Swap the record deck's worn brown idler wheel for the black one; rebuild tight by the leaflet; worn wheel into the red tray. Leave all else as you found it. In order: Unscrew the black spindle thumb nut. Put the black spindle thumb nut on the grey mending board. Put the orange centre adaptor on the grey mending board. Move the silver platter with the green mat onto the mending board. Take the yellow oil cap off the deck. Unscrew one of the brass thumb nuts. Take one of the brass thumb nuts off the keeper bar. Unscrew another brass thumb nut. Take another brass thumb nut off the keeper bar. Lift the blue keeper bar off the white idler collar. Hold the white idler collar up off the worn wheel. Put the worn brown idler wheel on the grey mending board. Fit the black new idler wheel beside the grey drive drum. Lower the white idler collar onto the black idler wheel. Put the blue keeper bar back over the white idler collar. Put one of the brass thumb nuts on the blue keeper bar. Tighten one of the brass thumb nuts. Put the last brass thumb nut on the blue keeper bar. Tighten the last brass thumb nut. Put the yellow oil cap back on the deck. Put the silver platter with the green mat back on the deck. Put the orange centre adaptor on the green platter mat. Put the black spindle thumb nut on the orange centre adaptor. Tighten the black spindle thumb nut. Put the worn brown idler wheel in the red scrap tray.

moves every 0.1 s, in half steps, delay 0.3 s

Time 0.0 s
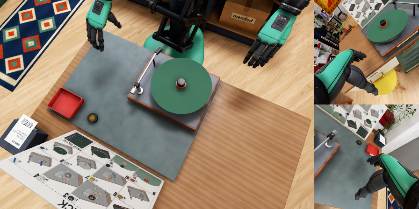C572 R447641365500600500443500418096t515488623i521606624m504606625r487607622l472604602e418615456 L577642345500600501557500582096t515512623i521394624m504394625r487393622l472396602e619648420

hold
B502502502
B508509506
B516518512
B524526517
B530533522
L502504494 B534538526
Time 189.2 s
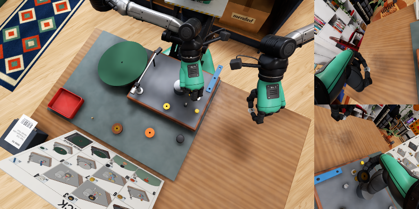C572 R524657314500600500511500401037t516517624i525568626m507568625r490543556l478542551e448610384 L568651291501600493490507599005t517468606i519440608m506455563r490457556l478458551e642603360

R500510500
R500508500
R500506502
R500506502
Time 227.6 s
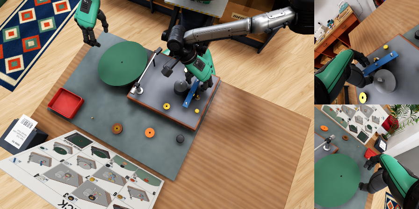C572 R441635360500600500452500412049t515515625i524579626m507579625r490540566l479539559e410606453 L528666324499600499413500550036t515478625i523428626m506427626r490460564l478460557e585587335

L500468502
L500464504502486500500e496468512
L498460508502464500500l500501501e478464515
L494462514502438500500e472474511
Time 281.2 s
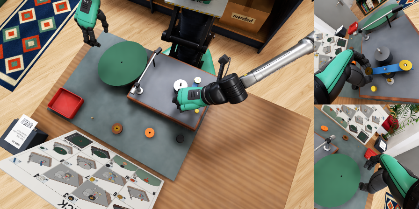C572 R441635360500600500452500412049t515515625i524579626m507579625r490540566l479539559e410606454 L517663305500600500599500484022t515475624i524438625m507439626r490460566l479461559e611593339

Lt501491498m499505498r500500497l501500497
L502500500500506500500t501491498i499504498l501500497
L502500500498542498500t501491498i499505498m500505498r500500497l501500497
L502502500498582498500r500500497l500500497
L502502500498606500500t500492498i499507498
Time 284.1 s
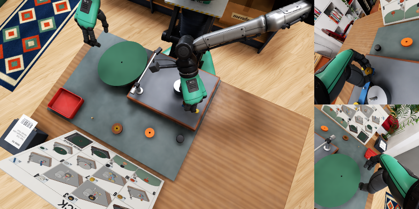C572 R441635360500600500452500412049t515515625i524579626m507579625r490540566l479539559e410606454 L518663305501600501482500598018t514472624i523439625m506439625r490458556l478458551e592582337

L498498502500526502500
L498498504500506502500
hold
L498498504
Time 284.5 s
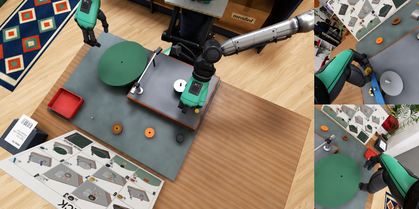C572 R441635360500600500452500412049t515515625i524579626m507579625r490540566l479539559e410606454 L517663305501600500547500588018t514472624i523439625m506440625r490458556l478458551e609586340

Lt501491498i499505498m500505498
L498498504500496500500t500497499i500502499m500502499
L498498504500494500500t500501500i500499500m500499500
L498496502502486500500t500501500i500499500m500499500
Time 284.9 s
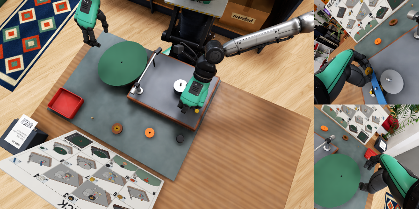C572 R441635360500600500452500412049t515515625i524579626m507579625r490540566l479539559e410606453 L517663305501600500550500587018t514472624i523439625m506440625r490458556l478458551e610587340

L498496502502474502500t500502500i500498500m500498500
L498494502500452502500t500502500i500498500m500498500
L498496502500430500500t501506500i500493500m500493499r500501501l500501501
L498496502502410500500t501504500i500493500m500491499r500501504l500500503
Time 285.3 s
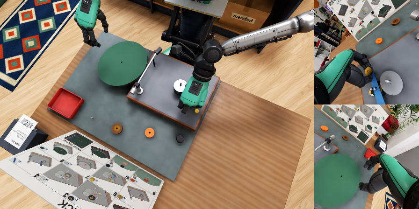C572 R441635360500600500452500412049t515515625i524579626m507579625r490540566l479539559e410606454 L517663305500600500541500591022t513474624i524437625m507437626r490458556l478458551e608586340

L498498502502398500500t501501500m500494500l500501504
L500500500502392500500r500501507
L500502500502390498500l501502505e402502493
L500500500502390498500r500501504l501502503
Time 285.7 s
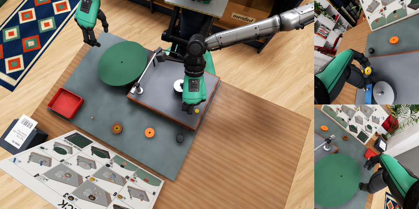C572 R441635360500600500452500412049t515515625i524579626m507579625r490540566l479539559e410606453 L517662305500600500483499599034t514478624i524430625m507429625r490459560l478459554e594584337

L500498502502390498500t501500501r500500502l501501503
L502502502502390500500
L502502500502390500500r500500501e438532500
L502502500502390500500l500500501e442520506
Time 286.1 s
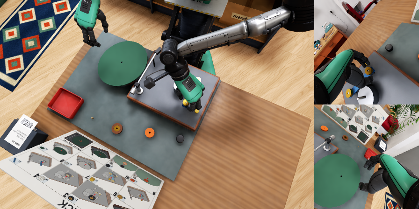C572 R441635360500600500452500412049t515515625i524579626m507579625r490540566l479539559e410606453 L517662305500600501419499558033t515477624i524429625m507429625r490460565l479461558e576587335

L500500500502392500500
L500498500500392500500
L502502500502392500500
L504502500502392500500
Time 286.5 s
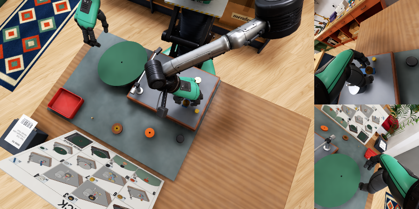C572 R441634360500600500452500412049t515515625i524579626m507579625r490540566l479539559e410606454 L517662305499600500401500484033t515477625i524429625m507429625r490460566l479461559e565592336

L504500500502392500500
L502498500500392500500e538510489
L502500498500392502500
L502500498500392502500
